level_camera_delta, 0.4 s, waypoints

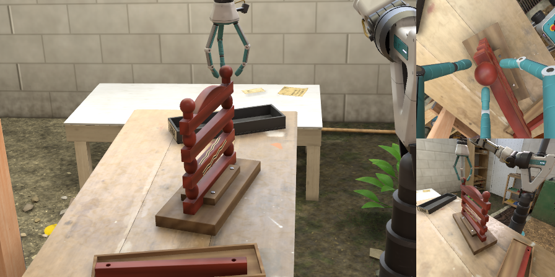R 31 557 1828, 0 100 0, 20 0 -98, 54, tips 0 -33 199, 29 17 200, -29 17 200. Base. Camera 1612, -1 39 92, 100 4 0

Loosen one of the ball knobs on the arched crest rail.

R500500501500609500499t500500500i500500500m501500500 B500500500
